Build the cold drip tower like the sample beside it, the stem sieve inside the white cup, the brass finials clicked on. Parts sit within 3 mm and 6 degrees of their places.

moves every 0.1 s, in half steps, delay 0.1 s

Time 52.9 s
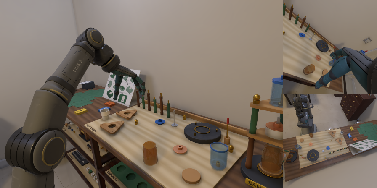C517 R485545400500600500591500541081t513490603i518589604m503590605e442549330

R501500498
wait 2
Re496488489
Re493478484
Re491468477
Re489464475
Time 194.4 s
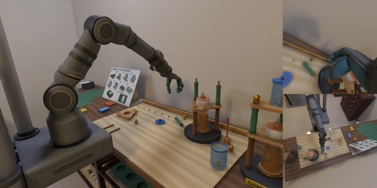C517 R538569476498600506595500531036t513514605i519564607m504563606e466490412

R531638470545518511500
R538628458544514509500t500499500
R541612453542512508500
R537588457535510505500
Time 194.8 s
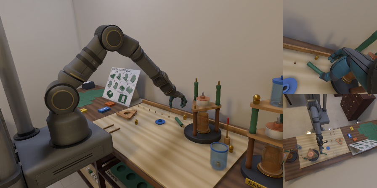C517 R542593475493595531598500520048t513509604i518569605m504570605e472497417

R529562465525508502500
R519538478517506501500
R510520487
hold
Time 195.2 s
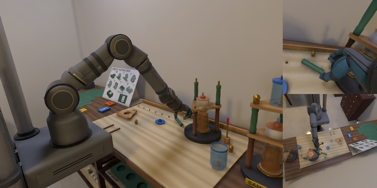C517 R547604470493589546599500515048t513509604i517569605m504570605e478505418

hold
hold
hold
R498512514t500504500i500497500m500496500
R495524531t500505500i500495500m500495500
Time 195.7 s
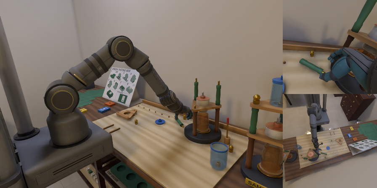C517 R547606469493588548599500515048t513509604i517569605m504570605e479506418

R495542541t500505500i500495500m500495500e499536546
R496552544t500504500i500495500m500495500e500546548
R495552535499500502500t500504500i500495500m500495500e501544542
R496544524t500504500
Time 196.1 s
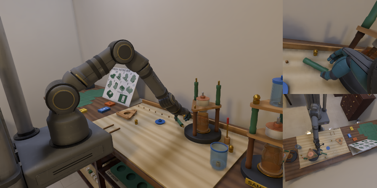C517 R546611474493588548599500515038t513514605i517564605m504564606e479511423

R498528514t500501500i500499500m500499500
R499514506t500507499i500495499m500497499
Rt500501500i500499500m500499500
Rt500507499i500495499m500497499
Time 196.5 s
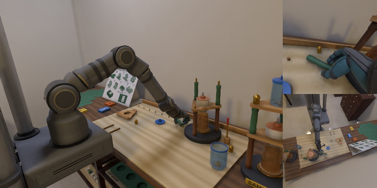C517 R546616477492588547599501515030t513518604i517560605m504560605e480516427

Rt500499500i500502500m500501500
hold
Rt500500501i500499501m500498501
R501500498t500504500m500496500
Ri500496500m500495500
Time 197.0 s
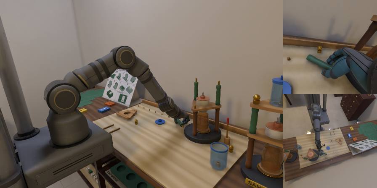C517 R546616477493588547599500515026t513520605i517558605m504559605e479516427

R501502498t500505500i500494500m500495500
Ri500494500m500495500
Rt500503500i500495500m500495500
Rt500499500i500498500m500494500
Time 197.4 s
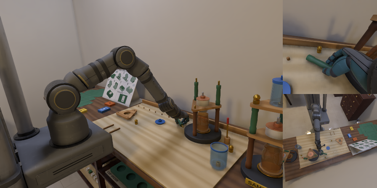C517 R546617477493588547599500515017t513524605i517553606m504554606e480516427

Rt500504499i500497499m500499499
R498498499t501511497i500493498m500497498
R498484499t501518494i500490496m500496497
R500466500498498499500i500490496
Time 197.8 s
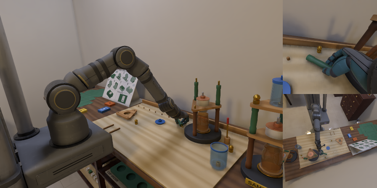C517 R546617477493588547599500515014t513525604i518551605m504552605e480516427

R502450501490494498500t500511497i499492498m500496499
R501440503482488496500
R499430502470482493500t501511497
R500422500464478493500i500492497
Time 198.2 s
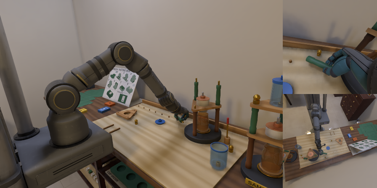C517 R546610477492590542598500518014t513526604i517551606m503552605e479511425

R501416498459476488500
R502412495457474488500t501513496i500491497
R499414493458474486500t502515496i499491497m500495498
R496416489458474486500t501512496i499493497m500496498
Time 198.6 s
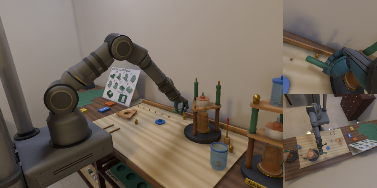C517 R546597476494598521595500531013t513526604i518551606m503552606e478504416

R495422487459474484500t501511497
R495424482457474483500
R493430477458474481500
R492432470459474479500
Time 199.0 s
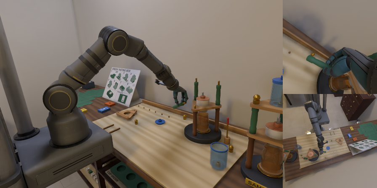C517 R546585473502600498590500544013t513526604i517551605m503552605e476499412

R490438463461476478500
R492442455462476477500
R491448446460476476500
R492452439461476474500
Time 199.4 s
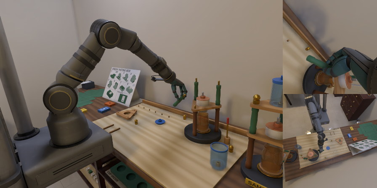C517 R545575467515596478583499556013t513526604i517551605m503552605e470493411

R494454434462478472500e453462483
R497454433465478471500
R501454435465478471500
R505456434466478469500
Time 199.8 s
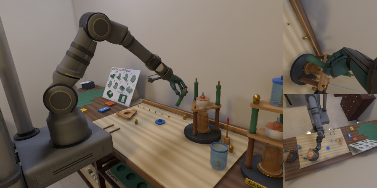C517 R544568456533587463575499566013t513526604i517551605m503552605e462486409

R510456439466478467500
R516456439466478467500
R523460444467480466500
R528466447469480466500
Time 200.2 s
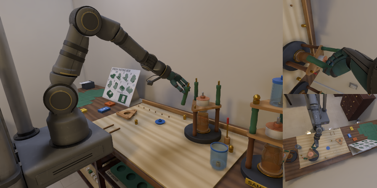C517 R546561448550573454568499574013t513526604i517551605m503552605e455482407

R530476457473482468500
R529484465478482471500
R524492476482486477500
R517498486488490484500
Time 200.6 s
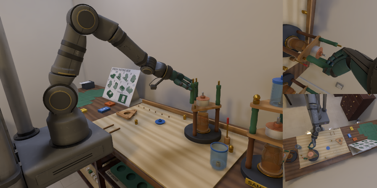C517 R551556440567556450560500580013t513526604i517551605m503552605e454481405

R510498491493494490500
hold
hold
hold
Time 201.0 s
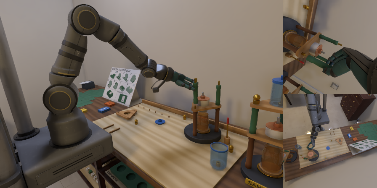C517 R554555438573548451556500583013t513526604i517551605m503552605e455481405

hold
R502500501
R502502501499500502500
R504506502500500504500
R505508502501500507500
R505508502501500507500
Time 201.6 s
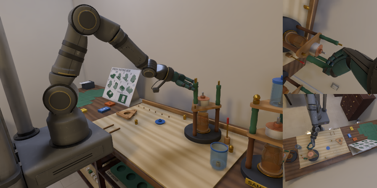C517 R554556438572549451556501583013t513526604i517551605m503552605e455482405

R505510502501500507500
R502512501
R502516501
R501516498
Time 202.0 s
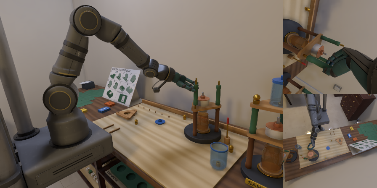C517 R554557438571551451556502583013t513526604i517551605m503552605e456482405

R501516498
R500516500
R500516500
R502516501
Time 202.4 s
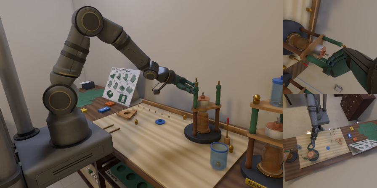C517 R554560438570552451556502583013t513526604i517551605m503552605e457483405

R503514499
hold
hold
R500502500t501513496
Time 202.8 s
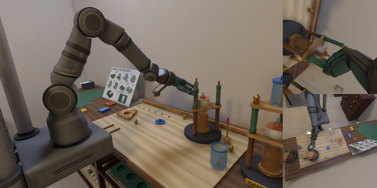C517 R554562438571551451556502583013t513526604i517551605m503552605e459484406

Rt501514495i500491497
Rt502516495m500495498
Ri500490497
Rt501509498i500494499m500497499
R501500498t500501500i500499500m500499500
Rt500499500i500501500m500501500
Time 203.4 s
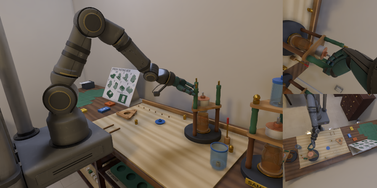C517 R554562439571552451556502583013t512526604i517551605m503552605e459484406

R500498500t500499500i500502500m500502500
R493492506t500498500i500502500m500503500
R480482515t500498500i500503500m500503500
R464476526502500501500t500493500i500508500m500508500
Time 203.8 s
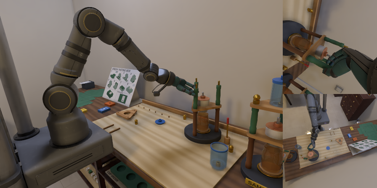C517 R554562438570552451556502583017t512524605i517553606m503554605e458483406

R453474536504502506500t501488500i500514500m500512500
R439484549508504512500t501487500i500514500m501513500
R424502567515506520500
R410522580520508524500
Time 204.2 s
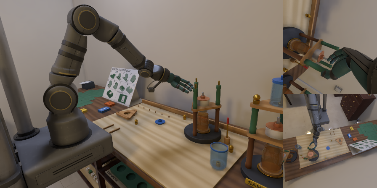C517 R547558443569554452556502583040t513513605i518566606m503566606e453481406

R401538589521508527500
R398550592520510529500
R398556592522510529500
R398560590522510529500
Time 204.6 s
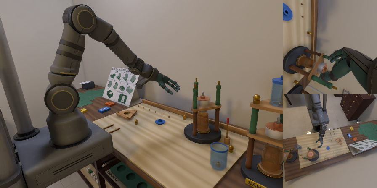C517 R534562455560566455559501581049t513509605i518570606m504570605e451481409

R397562588525510528500
R398562586523510528500
R396562587525508528500
R396562585525508527500e520524538
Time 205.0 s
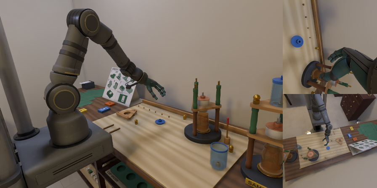C517 R518572469547579461563501577049t513509605i518570606m504570605e452483414

R396562585525510527500
R396562585525510527500
R398560586525510527500
R396560585525510527500
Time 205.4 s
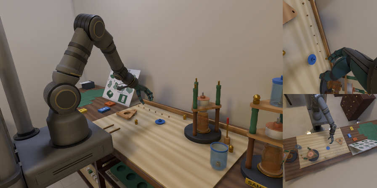C517 R499583484531590471568501574049t513509605i518570606m504570605e455487420

R396560585526510525500
R394562584528510526500
R394562584528510526500
R401558580527508523500e503550556
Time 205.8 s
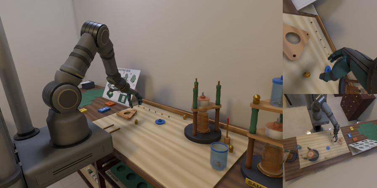C517 R482593498517597482572501570049t513509605i518570606m504570605e457493429

R409552571525508522500e501548551
R426544559520506518500e501542542
R443532545516504514500
R463520529511504509500
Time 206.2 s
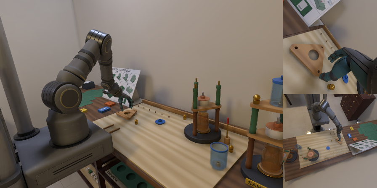C517 R466602510504600495575500566049t513509605i518570606m504570605e457500438

R480510515506502505500
hold
R497500501
hold
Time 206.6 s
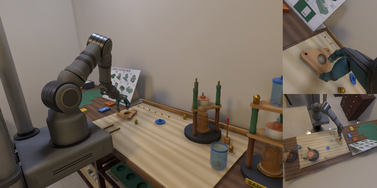C517 R461605514500600499576500565049t513509605i518570606m504570605e456503440

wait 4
R503498499
hold
hold
R499508502t500506500i500496500m500495500
R497520507
R493532510i500495500m500495500
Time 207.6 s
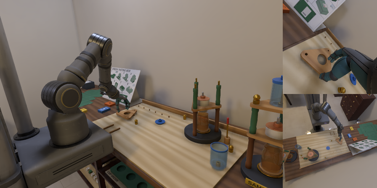C517 R461605514500600500576500565047t513509605i518569606m504569605e456503440

R492540512t500505500i500495500m500495500
R492542512i500494500m500495500
R494540508t500504500i500494500m500495500
R497534507t500504500i500494500m500495500
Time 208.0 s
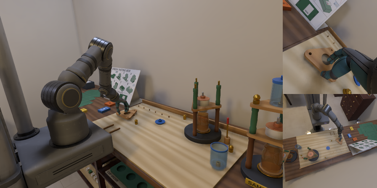C517 R460611516500600499576500565034t513516605i517563606m504563605e456507444

R497526503t500504500i500494500m500495500
R499518502t500505500i500494500m500494500
Rt500505500i500494500m499500500
Rt500503499i500497499m500499499
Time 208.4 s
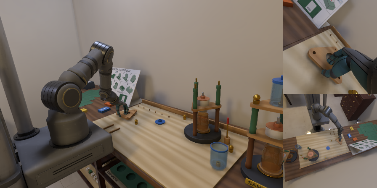C517 R459615517500600499576500565024t513520605i517556606m504557606e456511446

Rt500508498i500495498m500498499
Rt501513496i500492497m500495498
Rt500509498i500494498m500497499
hold
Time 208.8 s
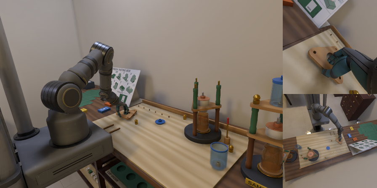C517 R459616517500600500576500565022t513521604i517555605m504557605e456511446

hold
R503478497500504500500
R509454495500508500500
R528420486500518500500
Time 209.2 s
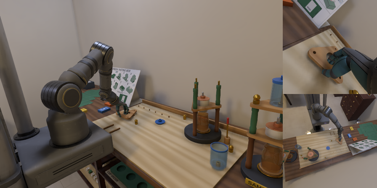C517 R459616517500600499576500565022t513521604i518555605m504557605e456511446

R551398474500526500500
R574388463500534500500t501510498m500497499
R591390453500536500500t501511497i500493498m500496499
R601396446500534500500t501512497i500492498e513442431
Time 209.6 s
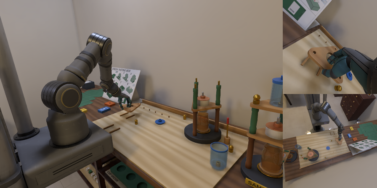C517 R465602514500600500583500556022t513521604i518555605m504557605e456502440

R607400442500532500500t501513497e513448431
R609404441500532500500e510454432
R612406440500532500500m500495498
R612406440500530500500
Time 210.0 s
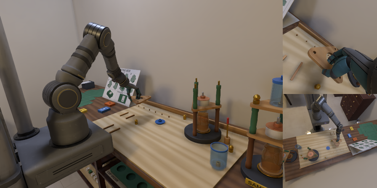C517 R481586506500600500592500540022t513521604i518555605m504557605e458493429

R611406438500530500500
R611406438500530500500
R612408436498530499500
R611408433498528499500
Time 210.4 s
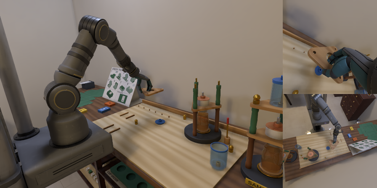C517 R501570496500600500598500522022t513521604i518555605m504557605e458488420

R610410431498528499500
R610410431500528500500
R609412428500528500500e515500472
R610414426500528500500e520504474
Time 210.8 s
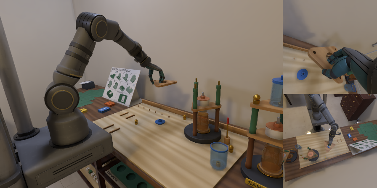C517 R518556486500600500600500507022t513521604i518555605m504557605e458486415

R610420420500528500500
R612430416500530500500
R612442410500530500500
R613462404499530497500
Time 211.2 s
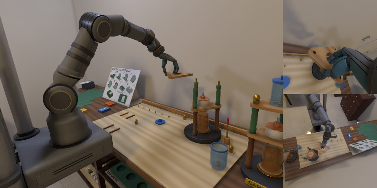C517 R533545475499600500600501493022t513521604i518555605m504557605e462487411

R611482398499530497500t502512497i499491497
R598504403499528497500
R583520412500526500500
R561526431500520500500
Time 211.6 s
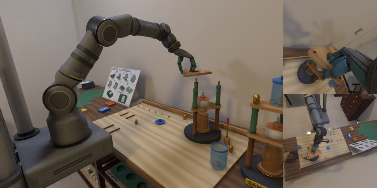C517 R551541461500600500597500477022t513521604i517555605m504557605e468490410

R542524451500514500500
R524516471
hold
hold
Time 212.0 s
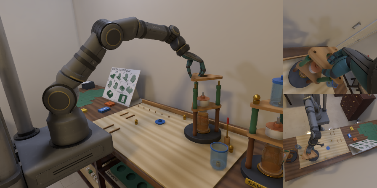C517 R559545451499600500595501468022t514521604i517555605m504556605e471493409

R501500498
hold
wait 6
R500502500499500497500
R499504502
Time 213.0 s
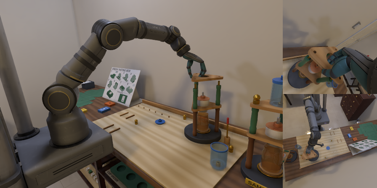C517 R559545451499600500595500468022t514521604i517555605m504556605e472493409

R499508502500498496500t500512497m500496499e501498494
R499508502
R500508500499498497500
R501508498
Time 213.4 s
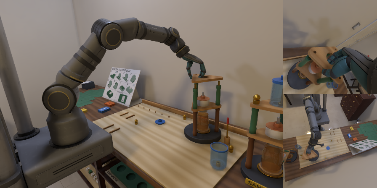C517 R559546451501600500595499469022t513521604i517555605m504557605e471493408

R501508498
R501508498
R500508500
R500508500
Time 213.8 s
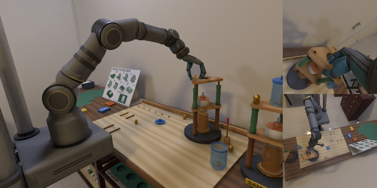C517 R559548451502600499595498469022t513521604i517555605m504557605e472493408

R500508500
R500510500
R500512500
R500514500
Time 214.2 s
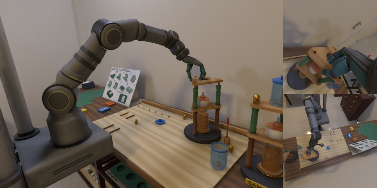C517 R559549451502600499595498469022t513521604i517555605m504557605e472493408

R500516500
R501516498
R500516500
R500512500
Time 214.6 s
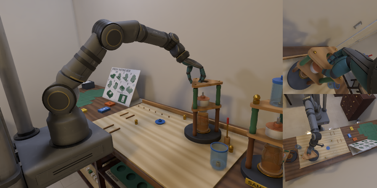C517 R559552451502600499595498469022t513521604i517555605m504557605e472494408

R500510500
hold
hold
hold
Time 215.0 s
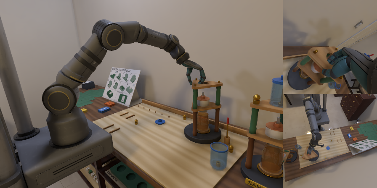C517 R559553451502600499595498469022t513521604i517555605m504557605e472494408

Rt500508498i500495499m500497499
R501498498t500502500i500499500m500499500
Rt500499500i500501500m500501500
R501494498t500499500i500501500m500502500
R500480500t500498500i500502500m500502500
R497464501t500498500i500502500m500503500
R491454511503500499500t500494500i500508500m500507500
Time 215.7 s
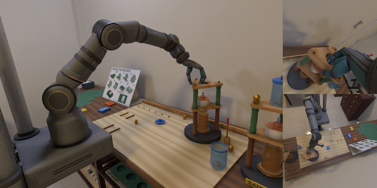C517 R559552451502600499595498469027t513519605i517557605m504559605e472494408

R480454526505500498500t500493500i500509500m500507500
R460464555510498498500t500495500i501507500
R444480582512498497500
R438510604514500498500
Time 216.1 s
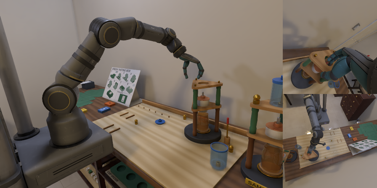C517 R556545456503600502595498469041t513513605i517566606m504566606e470492409

R445540609515500496500
R461576601515500496500e512524538
R481602588515500496500
R498622569515500496500
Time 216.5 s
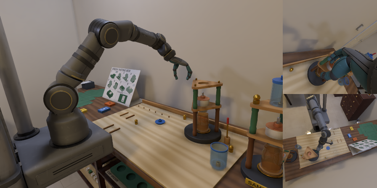C517 R547552472505599510595498469041t513512605i518566606m504566606e468492414

R510634555514500498500
R516640542515500496500
R520644533515500496500
R523644528515500496500e536570532
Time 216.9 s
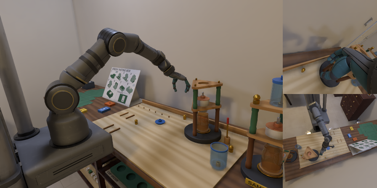C517 R549572482507598517595499469041t513512605i518566606m504566606e473500420

R522642525514500498500
R521630522514500498500
R518614519512500497500
R514586513
